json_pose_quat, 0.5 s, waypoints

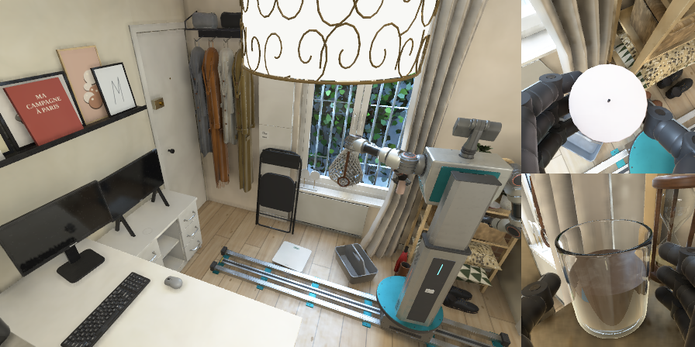R 573 -189 860, 77 63 -9, 63 -77 0, 89, tips 0 -54 145, 23 53 147, 0 53 147, -23 53 146. L 429 151 977, 49 -38 -79, -62 -79 0, 50, tips 0 33 144, 23 -29 146, 0 -34 146, -23 -29 146. Base. Camera -1475 701 2060, 83 23 -51, 26 -96 -1
{"right": {"position": [0.573, -0.189, 0.860], "rotation": [0.229, -0.695, -0.247, -0.636], "gripper": 0.089, "thumb": [0.000, -0.054, 0.145], "index": [0.023, 0.053, 0.147], "middle": [0.000, 0.053, 0.147], "ring": [-0.023, 0.053, 0.146]}, "left": {"position": [0.429, 0.151, 0.977], "rotation": [0.105, 0.894, -0.308, 0.308], "gripper": 0.050, "thumb": [0.000, 0.033, 0.144], "index": [0.023, -0.029, 0.146], "middle": [0.000, -0.034, 0.146], "ring": [-0.023, -0.029, 0.146]}, "base": [0.000, 0.000, 0.000]}

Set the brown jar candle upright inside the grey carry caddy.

{"right": {"gripper": 0.080, "thumb": [0.000, -0.049, 0.145], "index": [0.023, 0.049, 0.147], "middle": [0.000, 0.049, 0.147], "ring": [-0.023, 0.046, 0.147]}, "left": {"position": [0.428, 0.151, 0.978], "gripper": 0.035, "thumb": [0.000, 0.004, 0.136], "index": [0.023, -0.013, 0.142], "middle": [0.000, -0.016, 0.141], "ring": [-0.023, -0.013, 0.142]}}
